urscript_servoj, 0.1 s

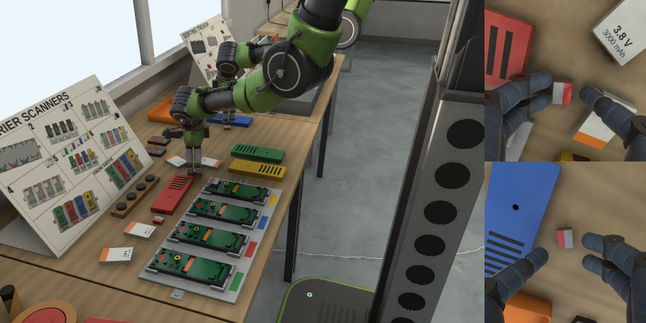R joints 1 6 71 -39 -60 -106, 521 -288 51, 0 0 -100, -50 86 0, 31, tips 0 -25 146, 12 24 147, -12 23 146. L joints -20 13 56 41 -49 106, 503 7 17, 0 1 -100, 31 -95 0, 26, tips 0 22 145, 12 -21 146, -12 -21 146. Torso joints 816. Base. Camera 61 880 623, 28 -81 -52, -95 -33 0
servoj([0.0151, 0.1093, 1.2345, -0.6832, -1.0514, -1.8505]) # right
rq_move(192) # right
set_thumb([0.000, -0.025, 0.146]) # right
set_index([0.012, 0.024, 0.147]) # right
set_middle([-0.012, 0.023, 0.146]) # right
servoj([-0.3532, 0.2250, 0.9727, 0.7205, -0.8619, 1.8490]) # left
rq_move(201) # left
set_thumb([0.000, 0.022, 0.145]) # left
set_index([0.012, -0.021, 0.146]) # left
set_middle([-0.012, -0.021, 0.146]) # left
set_torso([0.816])
set_base([0.000, 0.000, 0.0000])

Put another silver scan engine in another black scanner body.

servoj([0.0148, 0.1107, 1.2328, -0.6834, -1.0514, -1.8501]) # right
rq_move(191) # right
set_thumb([0.000, 0.023, 0.145]) # left
set_index([0.012, -0.020, 0.146]) # left
set_middle([-0.012, -0.022, 0.146]) # left
set_base([0.000, 0.000, -0.0001])
